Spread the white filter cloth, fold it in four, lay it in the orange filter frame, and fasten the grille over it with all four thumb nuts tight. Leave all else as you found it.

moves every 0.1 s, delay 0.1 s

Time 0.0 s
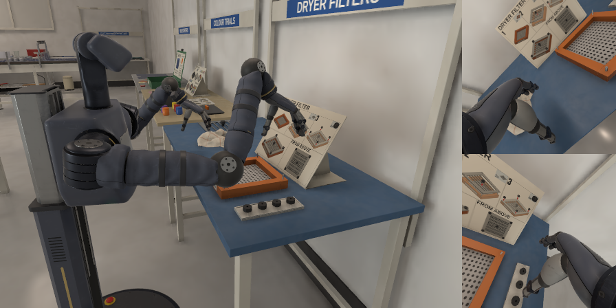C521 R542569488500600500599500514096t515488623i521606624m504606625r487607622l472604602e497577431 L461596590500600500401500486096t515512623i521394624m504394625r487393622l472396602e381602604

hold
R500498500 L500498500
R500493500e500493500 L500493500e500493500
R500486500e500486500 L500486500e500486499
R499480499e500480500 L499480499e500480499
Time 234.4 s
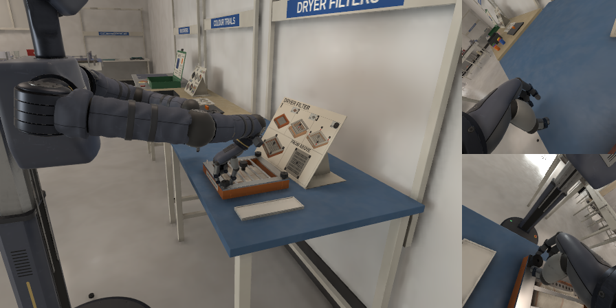C521 R496615489500600500402500480012t515528624i517565625m507545563r490543556l478542551e479551434 L465613575500600498501498400027t515483625i515424625m507457574r490460566l479461559e396561593

Rt503528489i505474489 L461482492494500501500e469484513
Rt503526491i505476491 L459483492493500501500
Rt502524492i504477492 L458483492493500500500
Rt502523492i502478492 L458483491493500500500
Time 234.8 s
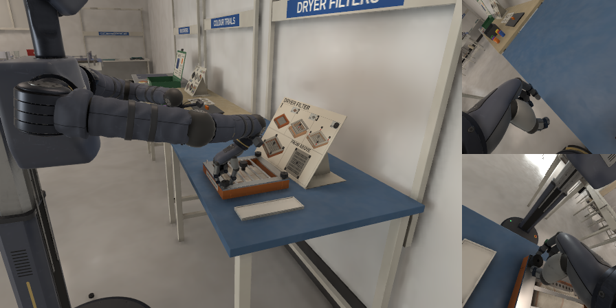C521 R496615489500600500402500480012t515528624i517565625m507545563r490543556l478542551e479551434 L448604572500599489501489401028t515483625i515424625m507457574r490460566l479461559e383554598

L460484491493500501500
Rt503523492 L463485492494500501500
Rt504522493i503479493 L468487494495500500500
L476490495495500500500
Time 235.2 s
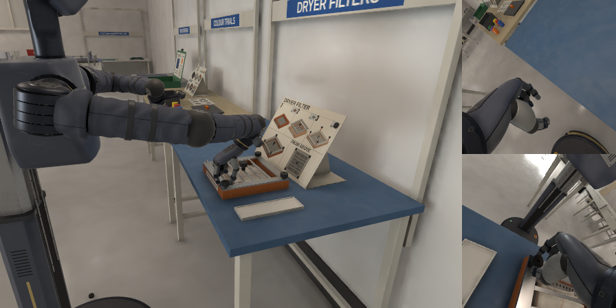C521 R496615489500600500402500480012t514528624i515566625m507545563r490543556l478542551e479551434 L429596568501598479501479402028t515483625i515424625m507457574r490460566l479461559e366545601

L486494497
L494498499
Rt503521493i504481493
hold
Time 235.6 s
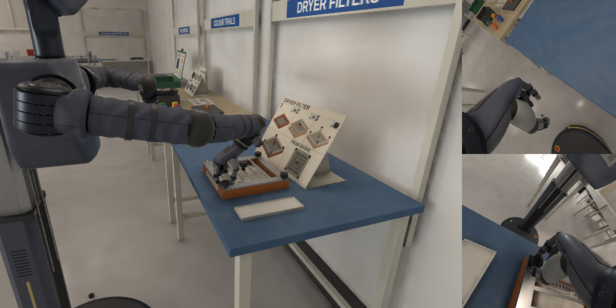C521 R496615489500600500402500480013t515528624i515565625m507545563r490543556l478542551e479551434 L423594567501597476501476403028t515483625i515424625m507457574r490460566l479461559e358539601

Rt502522493i503480493
Rt503526491i503476491
Rt503529488i503472488
hold
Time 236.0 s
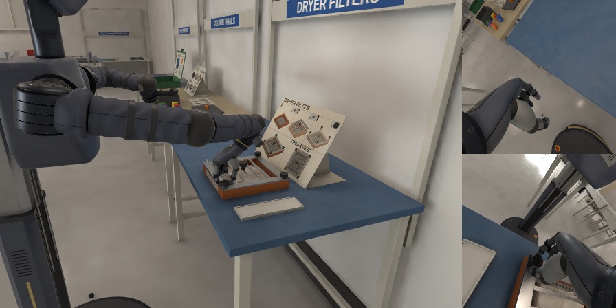C521 R496615489500600500402500480012t515528624i517565625m507545563r490543556l478542551e479551434 L423594567501597475501475403028t515483625i515424625m507457574r490460566l479461559e358539601

Ri501472488
Rt504535484i497466483
Rt507538482i497464480
Rt509539482i501463480 L500500500
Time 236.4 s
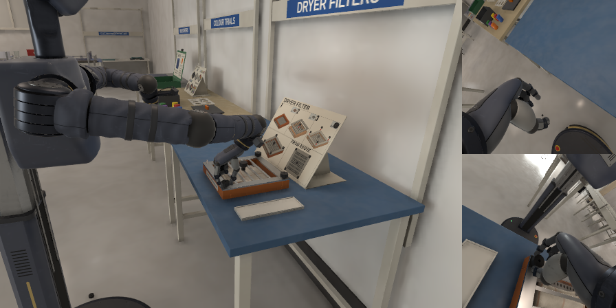C521 R496615488500600500402500480010t513529623i520564625m507545563r490543556l478542551e479551434 L424594566500597476501476403028t515483625i515424625m507457574r490460566l479461559e358539601

Rt507528490i501473489
Rt500509498i501492498
Rt496499499i503500500
Rt495498499i504501500
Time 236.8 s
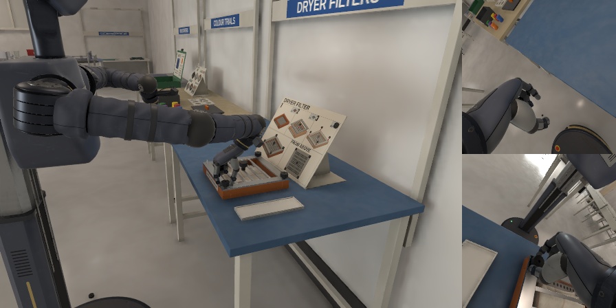C521 R496615488500600500402500480012t518528624i516566625m507545563r490543556l478542551e479551434 L424594567501597476501476403028t515483625i515424625m507457574r490460566l479461559e359539601

Rt495497499i503502500
Rt497496500i501504500m500500501
Rt499490500i499510500m500499505r500498503l500499501
Rt501491501i497510500m500499506r500498506l501498505
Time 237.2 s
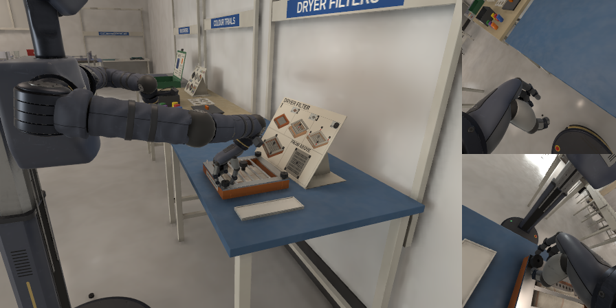C521 R496615489500600500402500480019t513524623i520570625m507545563r490543556l478542551e479551434 L424594567501597475501475403028t515483625i515424625m507457574r490460566l479461559e358539601

Rt502494501i497504500m499500506r500499505l500498504
Rt501499501i497500500m499500506r500500503l501499506
Rm500500505r500500502l500499504
Rm500499504r500500502l501499504
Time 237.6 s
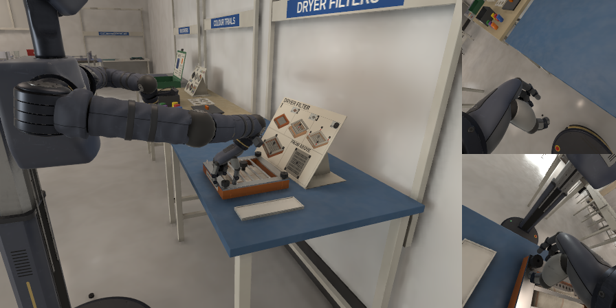C521 R496615489500600500402500480029t514517624i516576625m506544571r490541562l479540557e479551434 L424594567501597476501476403028t515483625i515424625m507457574r490460566l479461559e358539601

R500499500r500500502l500500502 L500499500
R500494500r500500502 L500495500500501500500
R500489500500502500500r500500502 L501490499
R500485499500508500500 L504487498500502499500
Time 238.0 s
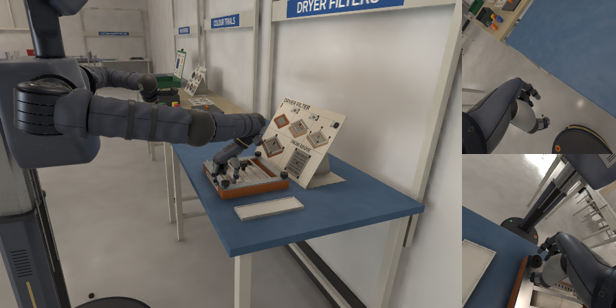C521 R496613489500600500402500480028t514517624i515576625m506543574r490541564l478539559e479550434 L424593567500597476501476403028t515483625i515424625m507457574r490460566l479461559e358539601

R500482499500515500500r500500501 L508487498500505497500
R501482499500523500500 L513489496500508495500
R500483500500530500500e506495467 L517492495500509494500
R500484500500535500500e506496463 L520495495500511493500
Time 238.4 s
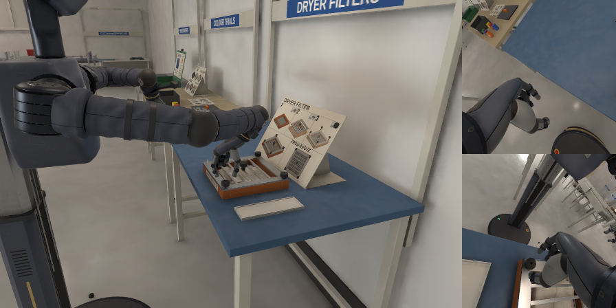C521 R496606489501600500400501508028t514517624i515576625m506543574r490541565l478539560e481548427 L428588566503597475491476403028t515483625i515424625m507457574r490460566l479461559e359539601

R500484499501538501500e505496459 L521497495499512492500
R501484498501539501500e502495456 L521497495499512492500
R502484496500539500500e500493457 L521496495500512492500
R503485495500539500500e498493459 L522496495500512492500
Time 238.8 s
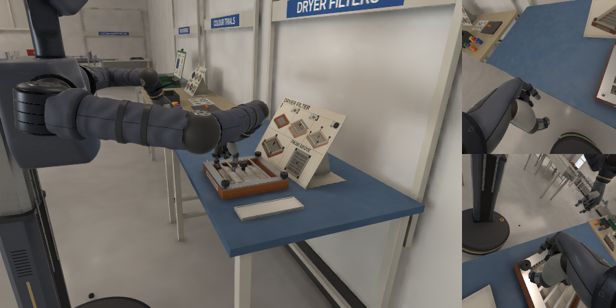C521 R496598488500600499421500562028t514517624i515576625m506543574r490541565l478539560e483546409 L438586563510596473470477407028t515483625i515424625m507457574r490460566l479461559e361540601

R504485494501539500500e496489459 L522496495500512492500
R505485492501539500500 L521496494500512492500
R505485491500539500500 L521495495500512491500
R505486491500539500500 L521496495500512491500
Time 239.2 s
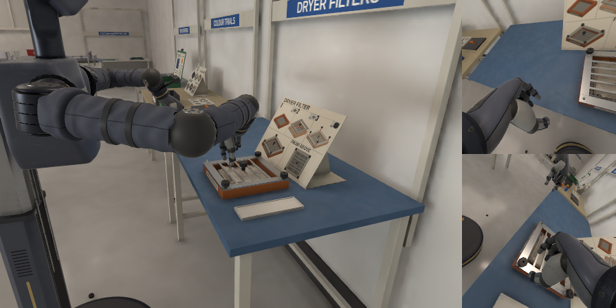C521 R499592485500600500470501595028t514517624i515576625m506543574r490541565l478539560e481541391 L448584560516594471451481415028t515483625i515424625m507457574r490460566l479461559e363541601

R506486491501539500500 L521497496500512492500
R506487491501539501500e494478483 L522499496499512492500
R506488491500539501500e495477488 L522500495499512492500
R505489491500539500500 L521501495500512492500
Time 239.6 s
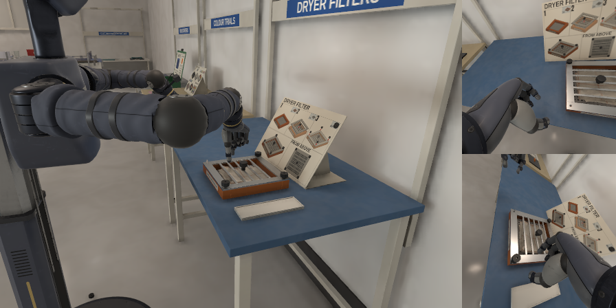C521 R501586481500600500529500596028t514517624i515576625m506543574r490541565l478539560e478532381 L458583558521592466434488426028t515483625i515424625m507457574r490460566l479461559e363542601

R505489492500538500500 L521502495500512492500
R506490492500536500500 L520502496500511492500
R506491493500533500500 L518502496500510493500e504501500
R505492495500527500500 L514502497500508495500
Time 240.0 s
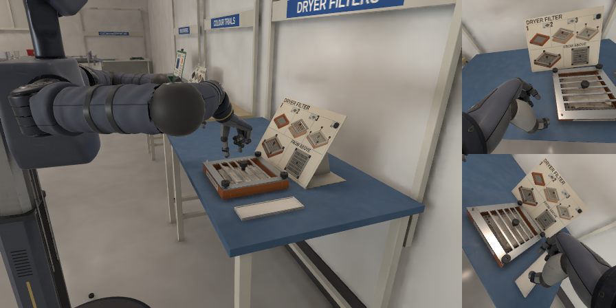C521 R503581477500600500575500566028t514517624i515576625m506543574r490541565l478539560e477527380 L467584556525589462421496439028t515483625i515424625m507457574r490460566l479461559e365545601

R503495497499519500500 L510501498500505496500
R501498498499510500500 L505501499499503498500
R500499499
hold
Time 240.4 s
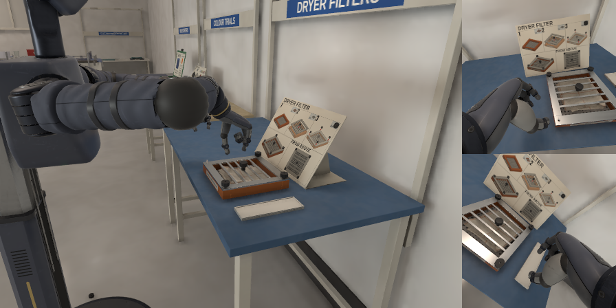C521 R505579476500600500589500546028t514517624i515576625m506543574r490541565l478539560e479525383 L471585555526588460416499445028t515483625i515424625m507457574r490460566l479461559e367545601

hold
B498500500
B490500500
B475500500
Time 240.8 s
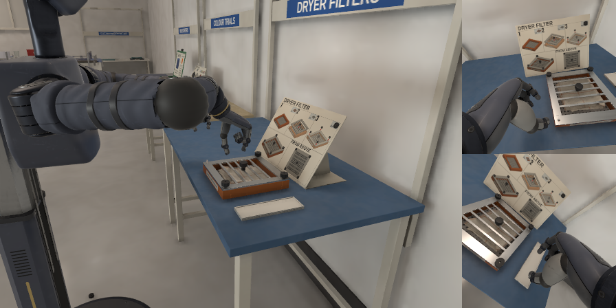C521 R504580476500600500589500546028t514517624i515576625m506543574r490541565l478539560e478525383 L471585555526588460416499445028t515483625i515424625m507457574r490460566l479461559e367545601

B461500500
B452500500
B451500500
B457500499
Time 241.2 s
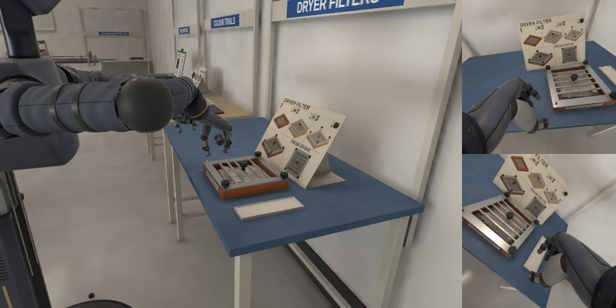C521 R486579471500600500589500546028t514517624i515576625m506543574r490541565l478539560e464525379 L453584550526588460416500445028t515483625i515424625m507457574r490460566l479461559e352545597

B469500499
R506504502500500501500 B485500500
R505503501 L505503501500500500500 B497500503
B501500509
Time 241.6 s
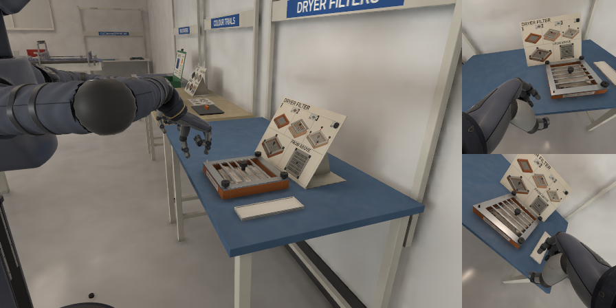C521 R475579467501600500589499546028t514517624i515576625m506543574r490541565l478539560e450525375 L442584546527588460417500445028t515483625i515424625m507457574r490460566l479461559e338545593

B501500518
B500500526
R497498501 L497499501 B500500532
L498499501 B500500539
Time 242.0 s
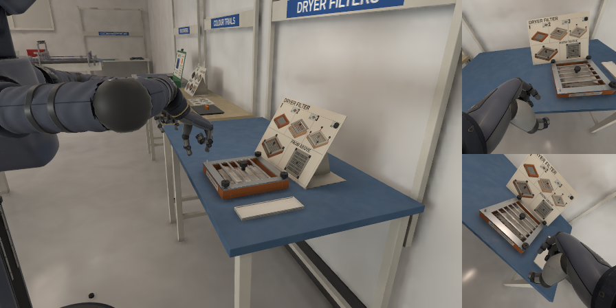C521 R475579476500600500586500552028t514517624i515576625m506543574r490541565l478539560e454525380 L437584553529588462420500440028t515483625i515424625m507457574r490460566l479461559e332545592

L500500501 B500500546
R501501501 B500500552
B500500557
B500500562
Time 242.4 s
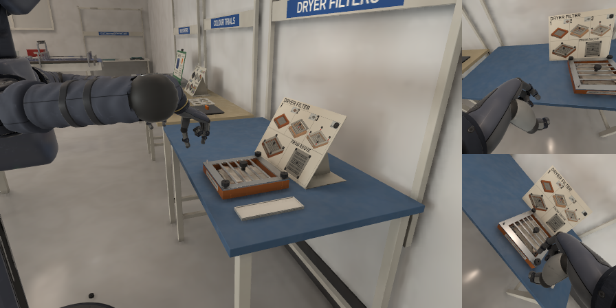C521 R470579496500600500577500564028t514517624i515576625m506543574r490541565l478539560e463525397 L421584566534588466430500429028t515483625i515424625m507457574r490460566l479461559e312545590

B500500567
L499500500 B500500571
R500500501 B500500575
B500500578
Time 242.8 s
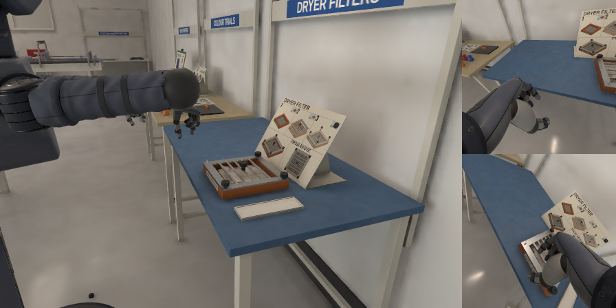C521 R458579522500600500562500578028t514517624i515576625m506543574r490541565l478539560e471525423 L395584580541588474446500416028t515483625i515424625m507457574r490460566l479461559e284545581

B500500580
R499499499 B500500581
B500500581
B500500581
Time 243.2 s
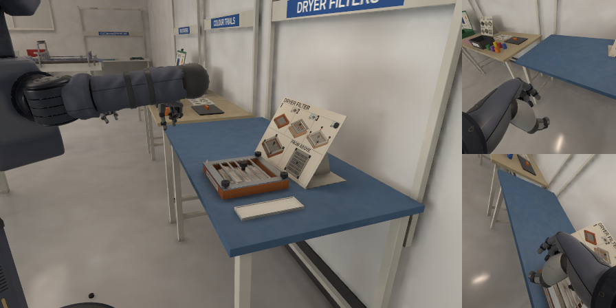C521 R437579549500600500541500591028t514517624i515576625m506543574r490541565l478539560e474525456 L361584590546588485469500405028t515483625i515424625m507457574r490460566l479461559e255545563

B500500581
B500500580
B500500578
B500500575
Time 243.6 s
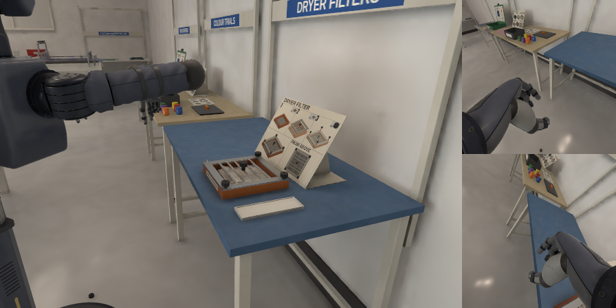C521 R410579570500600500517500599028t514517624i515576625m506543574r490541565l478539560e469525489 L327584591548588497493500400028t515483625i515424625m507457574r490460566l479461559e230545539

B500500571
B500500567
B500500562
B500500557
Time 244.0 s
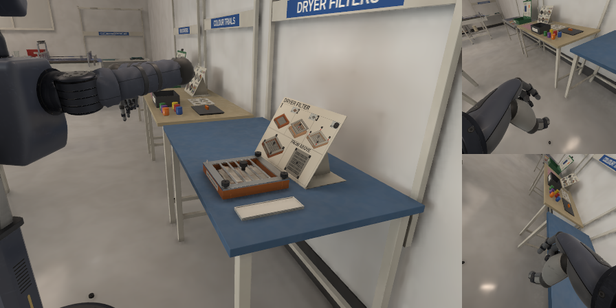C521 R383579582500600500495500600028t515517624i515576625m506543574r490541565l478539560e458525517 L297584584548588507515500401028t515483625i515424625m507457574r490460566l479461559e213545512

B500500551
L501500500 B500500545
B500500538
R502500500 B500500531
